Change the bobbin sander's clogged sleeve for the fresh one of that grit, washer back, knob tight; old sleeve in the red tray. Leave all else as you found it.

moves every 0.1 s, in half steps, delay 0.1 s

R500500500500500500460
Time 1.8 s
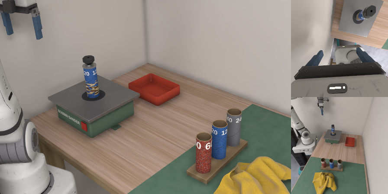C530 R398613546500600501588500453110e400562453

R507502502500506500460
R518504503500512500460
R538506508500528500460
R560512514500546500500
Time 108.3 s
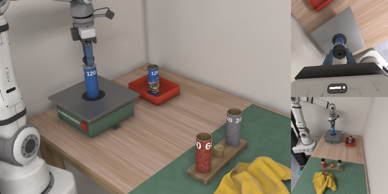C530 R444643556500600500531500405038e402561477

R498498501500524500500
R501500502500524500500
R501500502500524500500
R501500502500524500500
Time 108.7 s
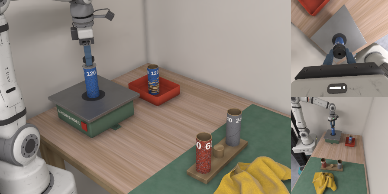C530 R444643556500600500516500401037e402561477

R498500501500522500500
R498500501500524500500
R498500501500524500500
R498500501499526498500
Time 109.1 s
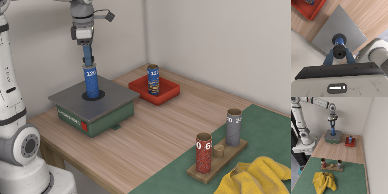C530 R445643556500600500502500400037e402561477

R498500501499526498500
R499500502500524500500
R499500502500524500500
R499500502500526500500
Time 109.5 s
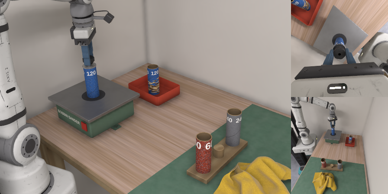C530 R444643556500600500487500401037e402561477

R499500502500526500500
R499500502500526500500
R499500502500526500500
R500500500500494500500
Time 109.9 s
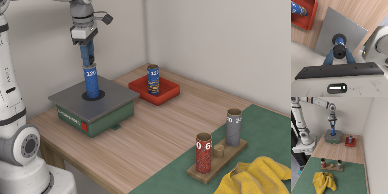C530 R444643556500600500474500404037e402561477

hold
hold
hold
hold
R500500500500498500519
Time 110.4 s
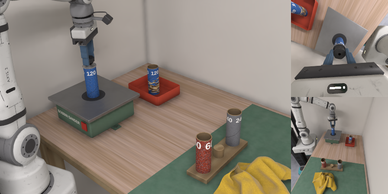C530 R444643556500600500475500403037e402561477

R500498500500498500540
R500486500500498500540
R500470500500498500539
R500448500
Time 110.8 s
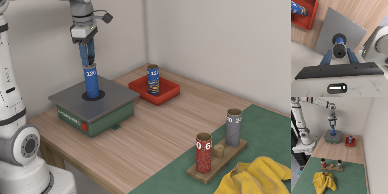C530 R444640556500600500476500403059e402561476

R500430500
R500418500
R500420500
R500438500
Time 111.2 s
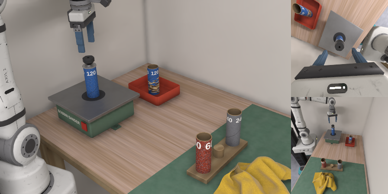C530 R444627556500600500476500403080e401560474

R501458502
R500478500
hold
hold
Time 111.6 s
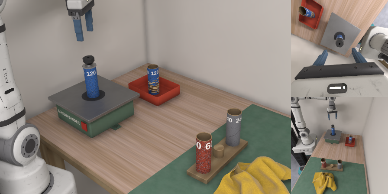C530 R444619556500600500476500403080e401560474

hold
hold
hold
hold
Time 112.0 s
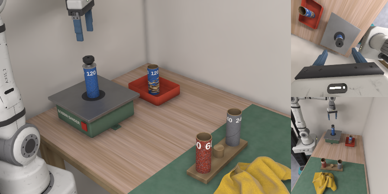C530 R444619556500600500476500403080e401560474

hold
hold
hold
hold
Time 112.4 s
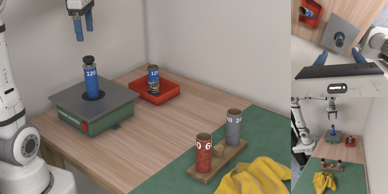C530 R444619556500600500476500403080e401560474

done
